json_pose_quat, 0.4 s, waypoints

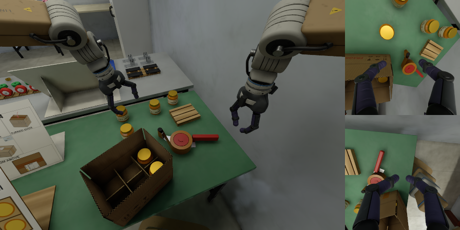R 436 -163 255, -4 -3 -100, -85 -53 5, 14, tips 0 -16 146, 0 15 147. L 491 254 248, 17 -20 -96, 87 -43 24, 74, tips 0 45 146, 0 -45 146. Base. Camera 101 14 627, 68 11 -72, 16 -99 0
{"right": {"position": [0.436, -0.163, 0.255], "rotation": [0.023, 0.875, -0.483, -0.008], "gripper": 0.014, "thumb": [0.000, -0.016, 0.146], "index": [0.000, 0.015, 0.147]}, "left": {"position": [0.491, 0.254, 0.248], "rotation": [0.133, 0.846, 0.515, 0.019], "gripper": 0.074, "thumb": [0.000, 0.045, 0.146], "index": [0.000, -0.045, 0.146]}, "base": [0.000, 0.000, 0.000]}

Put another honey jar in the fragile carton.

{"left": {"position": [0.540, 0.300, 0.214], "rotation": [0.084, 0.939, 0.323, 0.089]}}
